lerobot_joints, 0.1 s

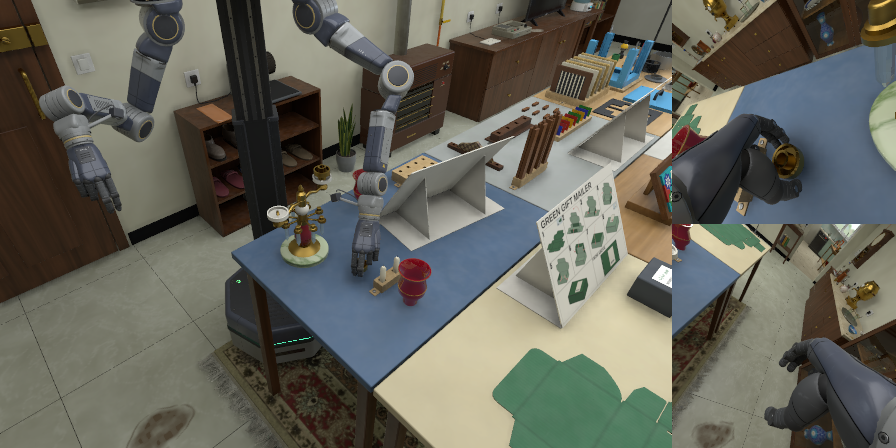R joints 74 32 -47 99 49 -90 -34, 435 -387 307, 1 1 -100, 93 38 1, 60, tips 15 9 124, 24 84 125, 6 84 125, -10 40 66, -21 39 59. L joints 47 55 -129 54 50 -5 30, 500 227 30, 0 0 -100, -92 38 0, 53, tips 15 -14 125, 23 -82 126, 6 -82 125, -10 -40 65, -21 -39 59. Torso joints 786. Base. Camera 1386 -27 917, -76 16 -63, 20 98 0
{"right_j1.pos": 74.1, "right_j2.pos": 32.3, "right_j3.pos": -47.0, "right_j4.pos": 99.0, "right_j5.pos": 49.3, "right_j6.pos": -89.7, "right_j7.pos": -34.5, "right_grip.pos": 63, "right_thumb_x.pos": 15.2, "right_thumb_y.pos": 8.9, "right_thumb_z.pos": 124.1, "right_index_x.pos": 23.6, "right_index_y.pos": 83.8, "right_index_z.pos": 125.1, "right_middle_x.pos": 5.8, "right_middle_y.pos": 84.4, "right_middle_z.pos": 125.1, "right_ring_x.pos": -9.8, "right_ring_y.pos": 40.4, "right_ring_z.pos": 66.0, "right_little_x.pos": -21.4, "right_little_y.pos": 39.0, "right_little_z.pos": 59.4, "left_j1.pos": 46.7, "left_j2.pos": 55.2, "left_j3.pos": -129.3, "left_j4.pos": 54.2, "left_j5.pos": 50.1, "left_j6.pos": -4.6, "left_j7.pos": 29.6, "left_grip.pos": 56, "left_thumb_x.pos": 15.0, "left_thumb_y.pos": -13.7, "left_thumb_z.pos": 124.7, "left_index_x.pos": 23.4, "left_index_y.pos": -82.2, "left_index_z.pos": 125.5, "left_middle_x.pos": 6.2, "left_middle_y.pos": -82.1, "left_middle_z.pos": 125.4, "left_ring_x.pos": -9.8, "left_ring_y.pos": -40.2, "left_ring_z.pos": 65.3, "left_little_x.pos": -21.5, "left_little_y.pos": -39.3, "left_little_z.pos": 58.7, "t1.pos": 785.6, "forward.pos": 0.0, "left.pos": 0.0, "turn_left.pos": 0.0}

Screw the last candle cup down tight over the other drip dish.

{"right_j1.pos": 74.1, "right_j2.pos": 32.3, "right_j3.pos": -47.0, "right_j4.pos": 99.0, "right_j5.pos": 49.2, "right_j6.pos": -89.6, "right_j7.pos": -34.4, "right_grip.pos": 63, "right_thumb_x.pos": 14.7, "right_thumb_y.pos": 8.6, "right_thumb_z.pos": 124.1, "right_index_x.pos": 23.1, "right_index_y.pos": 83.8, "right_index_z.pos": 125.1, "right_middle_x.pos": 5.7, "right_middle_y.pos": 85.0, "right_middle_z.pos": 125.1, "right_ring_x.pos": -9.9, "right_ring_y.pos": 40.6, "right_ring_z.pos": 65.5, "right_little_x.pos": -20.7, "right_little_y.pos": 39.1, "right_little_z.pos": 58.8, "left_j1.pos": 46.7, "left_j2.pos": 55.3, "left_j3.pos": -129.4, "left_j4.pos": 54.1, "left_j5.pos": 50.2, "left_j6.pos": -4.6, "left_j7.pos": 29.6, "left_grip.pos": 30, "left_thumb_x.pos": 15.0, "left_thumb_y.pos": -23.7, "left_thumb_z.pos": 124.7, "left_index_x.pos": 23.4, "left_index_y.pos": -70.2, "left_index_z.pos": 125.5, "left_middle_x.pos": 6.2, "left_middle_y.pos": -70.1, "left_middle_z.pos": 125.4, "left_ring_x.pos": -9.9, "left_ring_y.pos": -40.2, "left_ring_z.pos": 66.3, "left_little_x.pos": -20.6, "left_little_y.pos": -39.4, "left_little_z.pos": 59.7, "t1.pos": 785.6, "forward.pos": 0.0, "left.pos": 0.0, "turn_left.pos": 0.0}
